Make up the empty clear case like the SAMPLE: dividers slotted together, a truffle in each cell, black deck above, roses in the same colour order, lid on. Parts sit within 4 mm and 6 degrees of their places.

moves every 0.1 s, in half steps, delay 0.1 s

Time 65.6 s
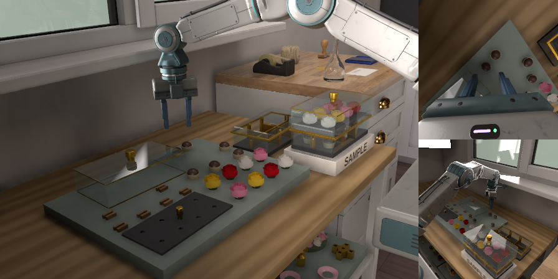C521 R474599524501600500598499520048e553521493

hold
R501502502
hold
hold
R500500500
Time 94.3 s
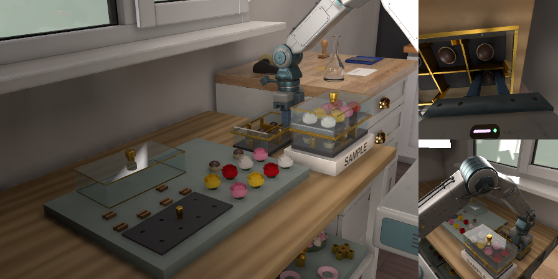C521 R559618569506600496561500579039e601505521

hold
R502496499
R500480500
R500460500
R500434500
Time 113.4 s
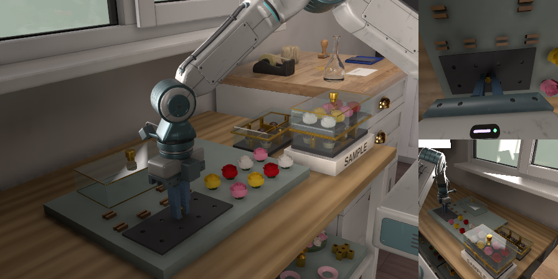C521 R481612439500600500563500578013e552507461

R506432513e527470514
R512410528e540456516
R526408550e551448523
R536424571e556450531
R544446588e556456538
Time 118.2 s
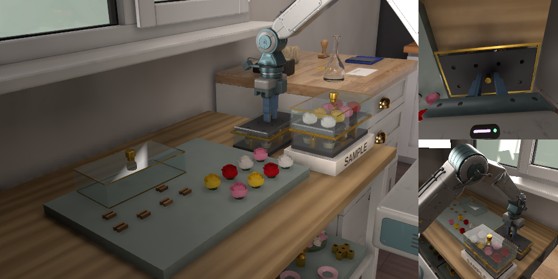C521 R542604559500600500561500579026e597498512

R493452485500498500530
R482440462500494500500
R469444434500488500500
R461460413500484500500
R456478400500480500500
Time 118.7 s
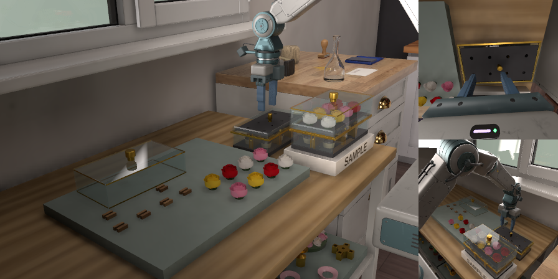C521 R536591547500600500555500584056e598490503

R451488396500478500500
R451494396499476498500
R453498395497474499500
R453500395498474501500
R453502395500474500500e478496476
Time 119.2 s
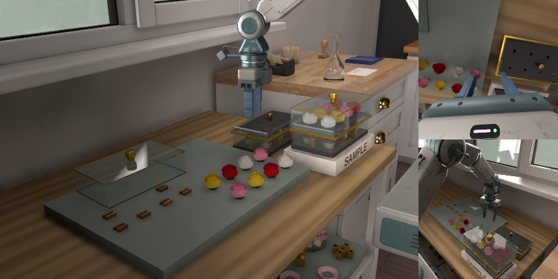C521 R524590520500600500535500594056e593486493

R453506395500474500500
R454510397500474500500
R455516399500476500500
R454526402498480501500
R463536420498484501500
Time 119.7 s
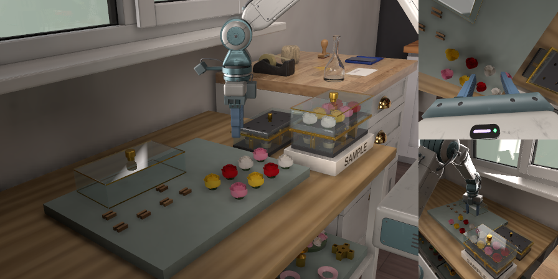C521 R512594493500600500514500599056e584487487

R476538449500488500500
R490530476500494500500
R498514492
R502504499
hold
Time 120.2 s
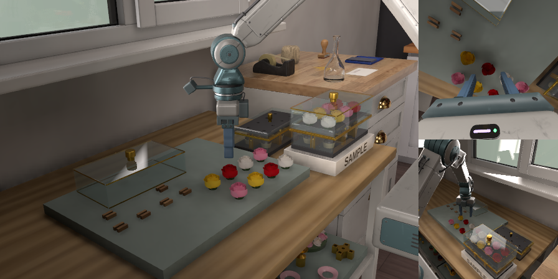C521 R508600486500600500508500600056e579490486

hold
hold
R500514500
R500532500
R500552500
R502562499
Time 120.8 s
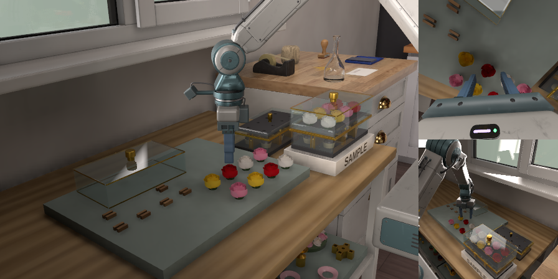C521 R508606486500600500508500600056e576492487

R502550499
R500530500
R500512500
hold
hold
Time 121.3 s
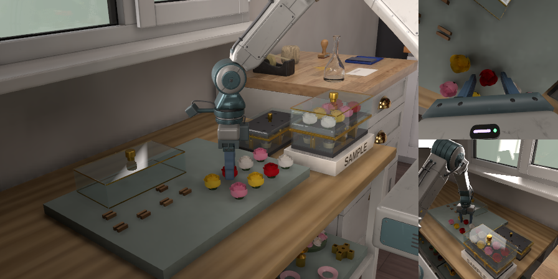C521 R508614486500600500508500600056e572496488

R500498500500500500478
hold
R500500500
hold
R501498502500500500494
R501484502
R501464502
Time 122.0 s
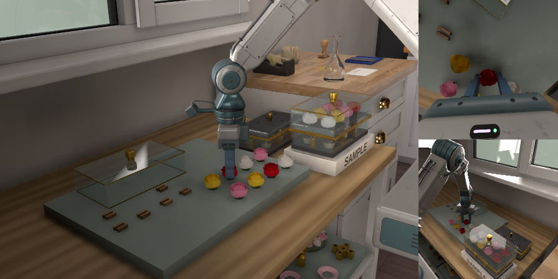C521 R508613486500600500508500600038e573495488

R502434503e534474498
R503408510500498500500e547464493
R510396524500496500500e556462492
R516400542500496500500
R527418563500496500500
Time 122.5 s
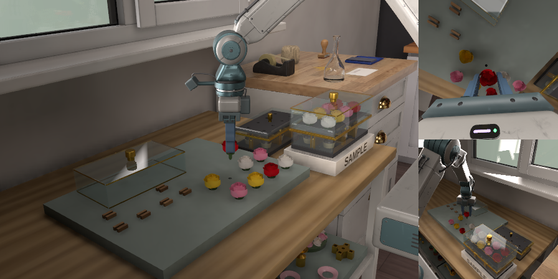C521 R509595488500600500507500600038e582488487

R534436580499494498500
R540456593499494498500
R543472601500494500500
R545488604500494500500
R545496604500494500500
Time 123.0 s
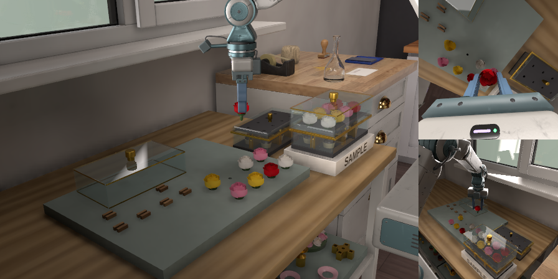C521 R519580509500600499502501600038e595483489

R546500606502494499500
R546500606502492499500
R545500604500492500500
R545502604501494502500
R546506603503494501500
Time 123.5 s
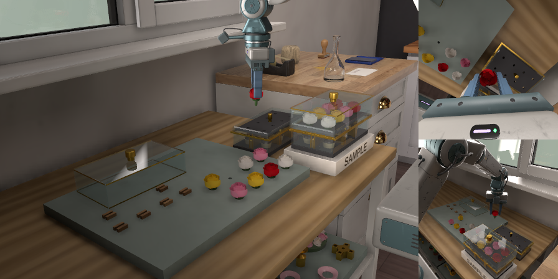C521 R530579537500600499495501600038e601486499

R545506604502494499500e520528549
R545510604500494500500
R545514604500494500500
R545522601
R540530593502496499500
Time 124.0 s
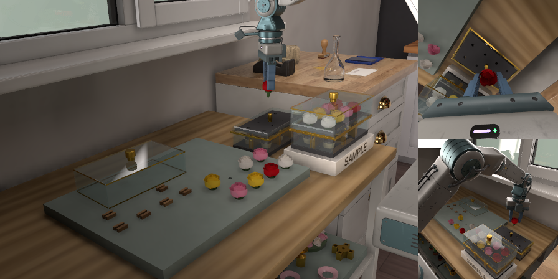C521 R543581567500600499489501599038e606496514

R530536568
R517534536500498500500
R507522515
hold
hold
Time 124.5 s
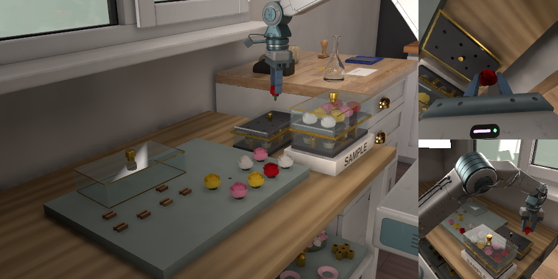C521 R549589579500600499487501599038e606502520

hold
hold
R499516498
R500536496
R500550496
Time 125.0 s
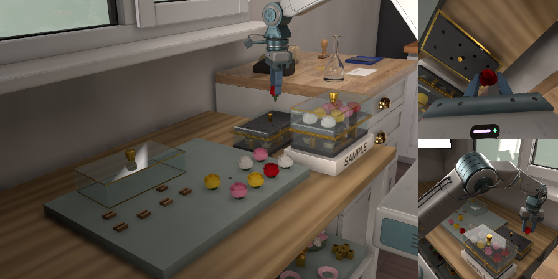C521 R549591579500600499487501599038e606503521

R499548498
R499540498
R500530500
R500522500
R500520500
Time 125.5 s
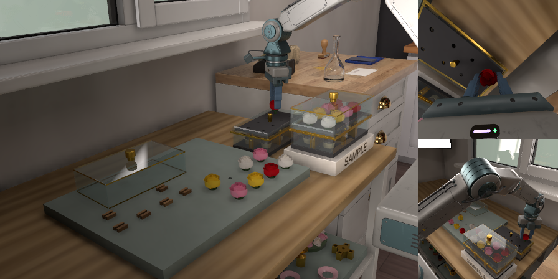C521 R549601579500600499487501599038e605506523

hold
R500504500
hold
hold
R500504500500500500510
R500504500500500500507
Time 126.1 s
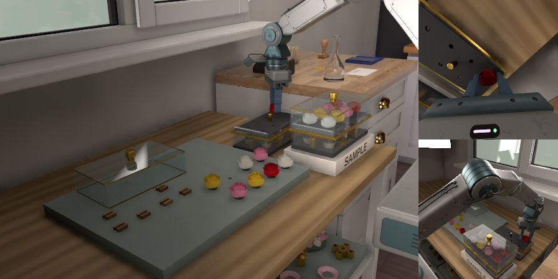C521 R548603579500600499487501599038e604507524

hold
hold
R499488498
R500468500
R498442492500500500511
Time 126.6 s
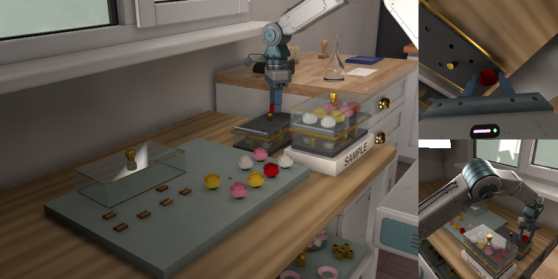C521 R548601579500600499487501599045e605506523

R494418475
R485416448500502500500e511448456
R474434420500504500500e508446448
R468458402500504500500
R465476393500504500500
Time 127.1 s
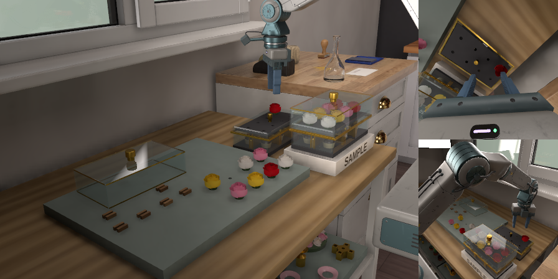C521 R544584563500600500490500599056e606493511

R466486390500506500500
R466494390500506500500
R466498390497506499500
R466498390497506499500
R466498390
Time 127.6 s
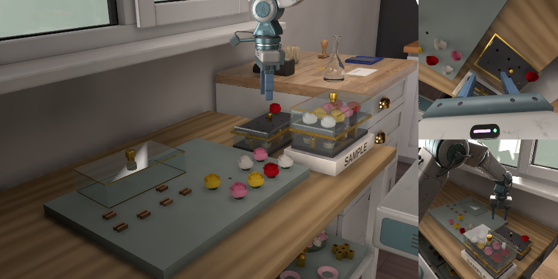C521 R535582534500600500495500600056e603484497

R465498388500504500500
R465500388500506500500
R466500390500508500500e485488464
R466500390498506501500
R466502390498506501500
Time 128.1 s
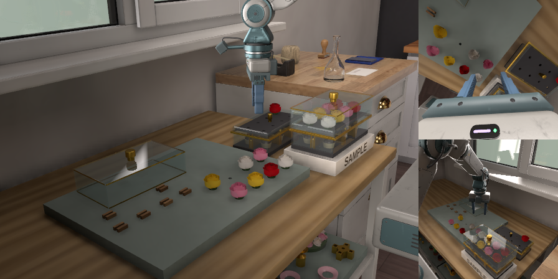C521 R526582505500600500500500600056e599480486

R467506389499506498500
R467510389499506498500
R467518391
R468526393498504501500
R468540398498504501500
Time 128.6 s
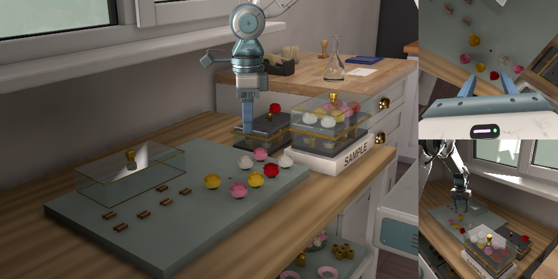C521 R517586477500600500505500600056e591481478

R472556407500504500500
R479562431500504500500
R489556462
R496538486
R501518497
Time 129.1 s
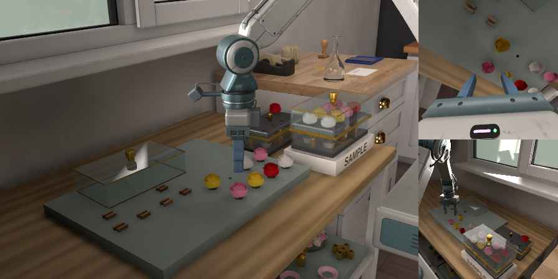C521 R512599462500600500508500600056e579486476

hold
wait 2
R500500500
hold
hold
R498516501
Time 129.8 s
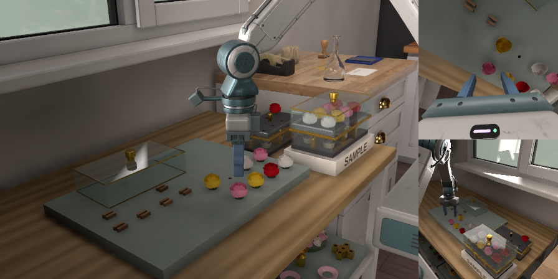C521 R512600461500600500508500600056e578486476

R499532503e482516513
R501554502
R501562502
R500552500
R500530500
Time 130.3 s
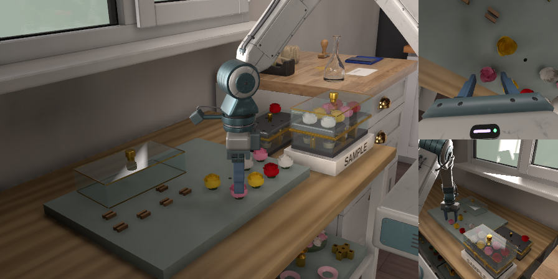C521 R512611462500600500508500600056e573491478

R500512500
hold
R500500500
R500500500500500500478
hold
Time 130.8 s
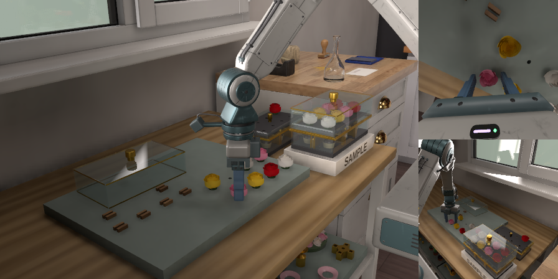C521 R512614462500600500508500600054e571493478

hold
hold
R500496500
R500482500500500500494
R501464502500502500500
R502434503500504500500
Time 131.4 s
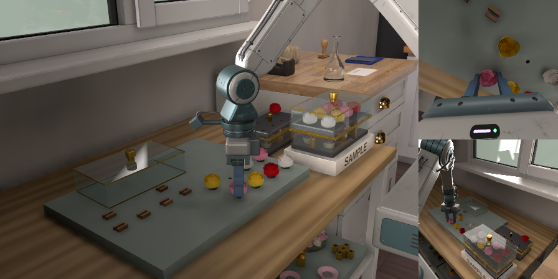C521 R512611462500600500508500600038e571492478

R502410511500508500500
R506398525500516500500
R512402542500524500500
R519416566499530498500
R523432584499532498500
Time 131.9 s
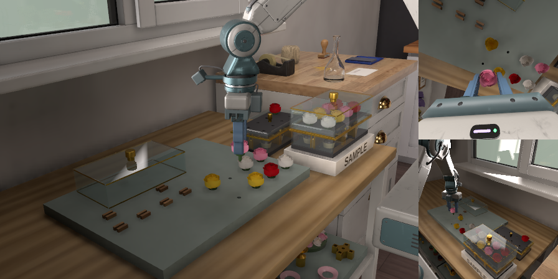C521 R514588468499600500522500598038e585482475

R525456599499534498500
R527472605500536500500
R528488607500538500500
R528496607502540499500
R528500604502540499500e512506530
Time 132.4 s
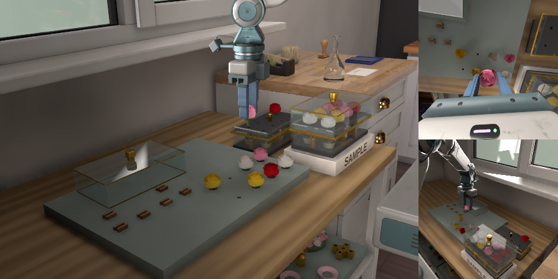C521 R522579497500600499556501583038e596479479

R527500603500538500500
R528500604500538500500
R527500603500538500500
R527502603502538499500
R529502606502538499500
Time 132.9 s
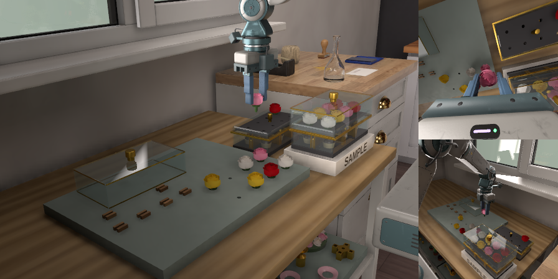C521 R529579524500600499581500559038e597481487

R528504607500538500500
R529506609500538500500
R529510609502536499500
R531514608502534499500
R529522606501530502500
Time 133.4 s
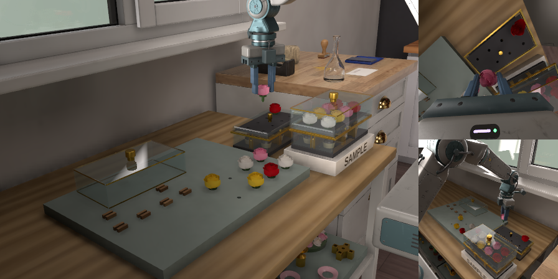C521 R536581552500600499596500529038e596488499

R527530598501526502500
R519536570500520500500
R510534539502514499500
R505522516e502512515
hold
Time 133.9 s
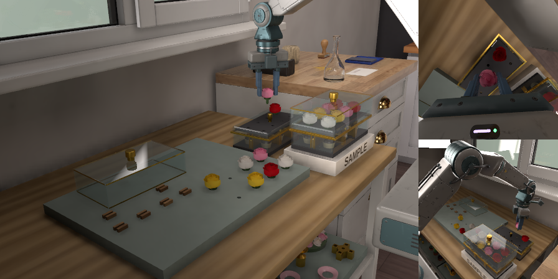C521 R541589568500600500599500513038e594496509

hold
hold
hold
hold
R497516499
R495536499
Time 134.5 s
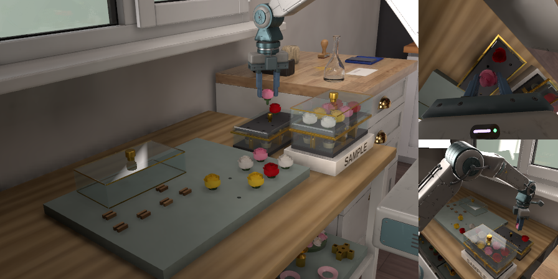C521 R541589568500600500599500513038e594496509

R497550499
R499548498
R499540498
R499530498
R500522500
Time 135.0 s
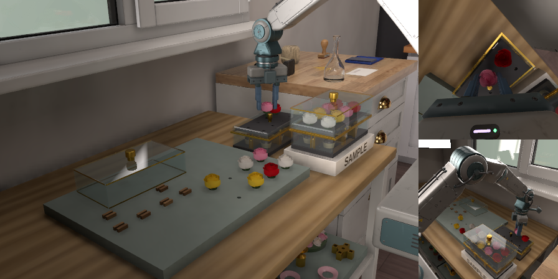C521 R540600568500600500599500513038e592500512

R500520500
R500512500
hold
hold
R499502498498500501510
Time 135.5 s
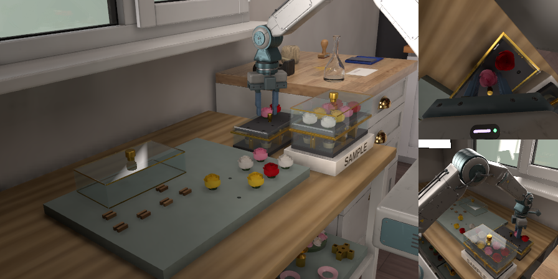C521 R540603568500600500599500513038e591501513

R499502498498500501507
hold
hold
R501488502
R501470502
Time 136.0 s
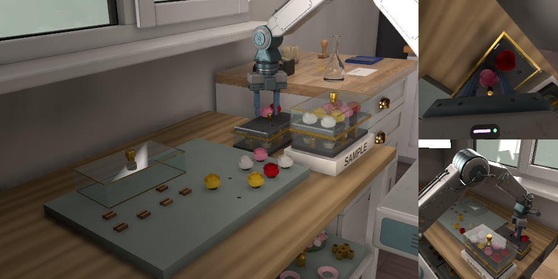C521 R540604568500600499599501513045e592501513

R497444490500496500511
R488422472500488500500
R475420447502480499500
R466440420502472499500
R458464404500466500500
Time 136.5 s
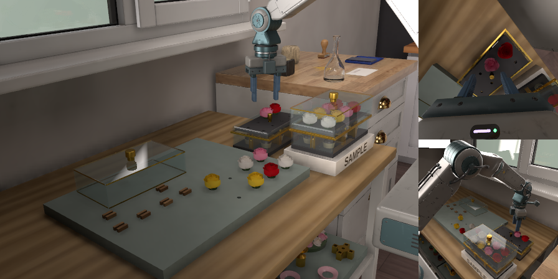C521 R538589563499600500598501521056e594494506

R455478399500464500500
R456488400499462498500
R455496403499460498500
R457500407498460501500e494490478
R459498410498462501500e495490480
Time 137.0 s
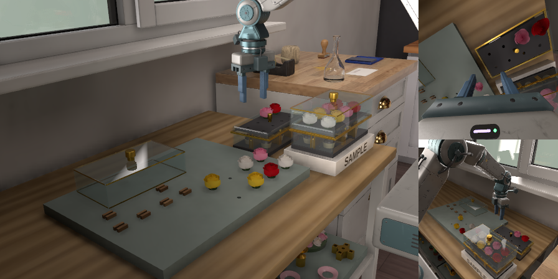C521 R525584535500600500583500555056e592487493

R462498411500462500500e490492480
R460500412500460500500e486496478
R460502412500460500500
R462502411498460501500
R460504407498462501500
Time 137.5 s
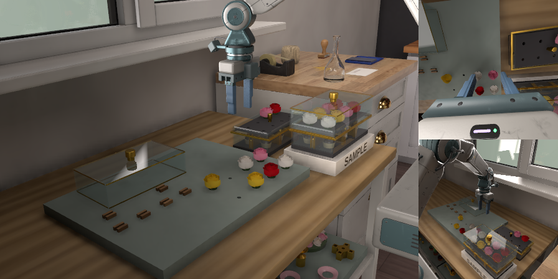C521 R515584511500600500558500581056e588485488

R458508408500462500500
R455516403500460500500
R456522400500460500500
R458534404498464501500
R460550412500468500500
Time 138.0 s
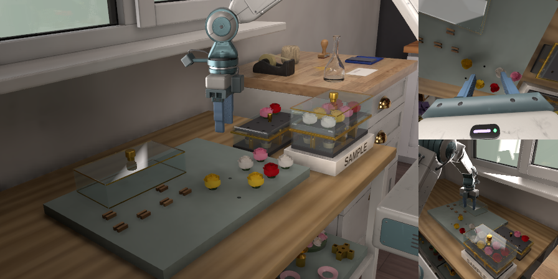C521 R505587489500600500530500596056e581487484

R469558430500472500500
R482554459500480500500e464528506
R495538484498490501500
R499518498
hold
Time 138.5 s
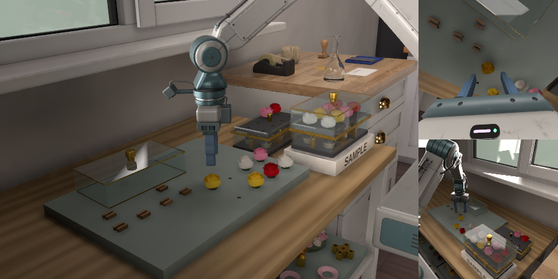C521 R498600474500600499508500600056e571494483

hold
hold
hold
R500514500
R500532500
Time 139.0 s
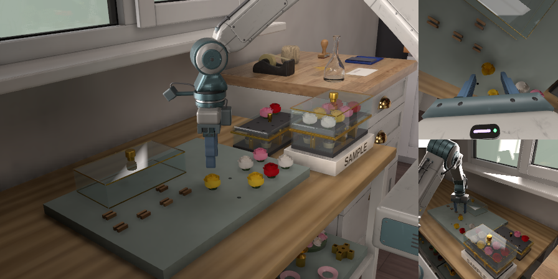C521 R498601474500600499509501600056e571495483

R500554500
R500564500
R501550497
R502530499
R500512500
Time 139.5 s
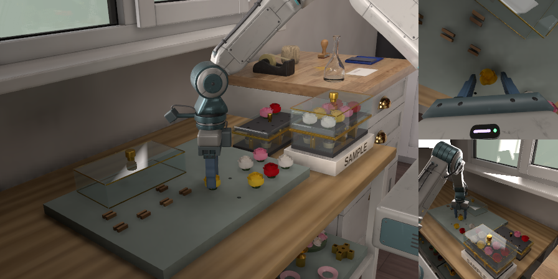C521 R498613474500600499508501600056e565500484

hold
hold
R503498501500500500478
hold
R500500500
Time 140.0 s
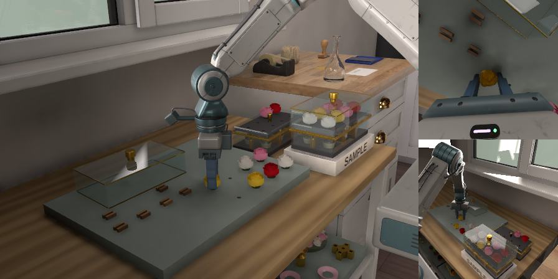C521 R498614474500600499508501600038e565500484

hold
R500498500500500500494
R500484500
R501466502
R499436503
R501410506500498500500
R507396515500496500500
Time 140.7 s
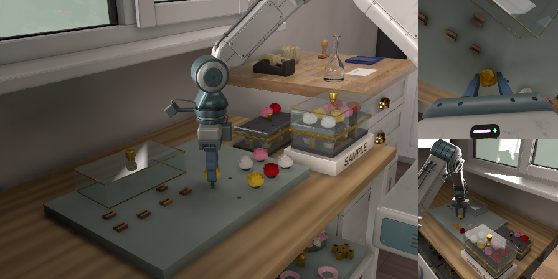C521 R498607474500600499508501600038e568497484

R512398528500496500500
R519406547500496500500
R527418563500494500500
R533438581502494499500e549480522
R536456590502494499500e544488527
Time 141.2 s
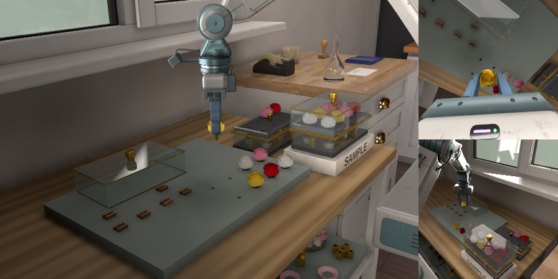C521 R503580485499600500504500600038e584486484

R539474598499494498500e538494528
R542486601499492498500
R542496603500492500500
R542500603501494502500
R542500603500494500500
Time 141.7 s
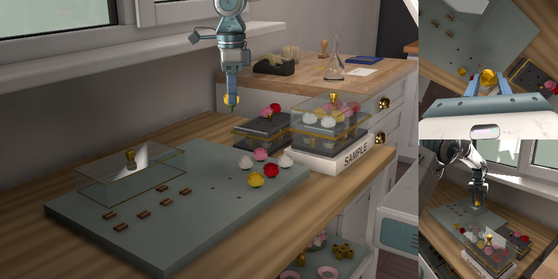C521 R513575511500600499497501600038e593485492

R544502602502494499500
R544506602502494499500
R544510602500494500500
R541516602500494500500
R541524599500494500500
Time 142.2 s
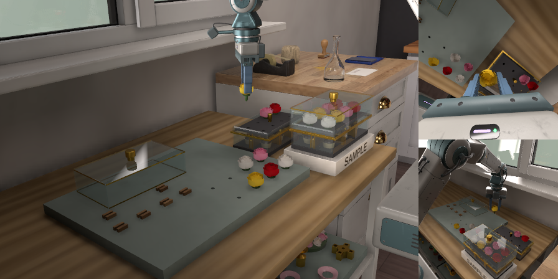C521 R525576538500600499492501600038e598489502

R539536591503494501500e514532550
R534548582503496501500
R522550555
R511542526500498500500
R504524507
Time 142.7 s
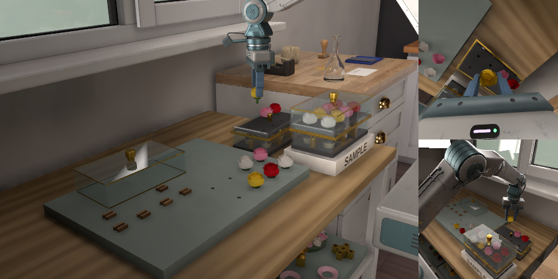C521 R533587558500600500488500599038e600497513

hold
hold
R499500498
hold
hold
R500518500
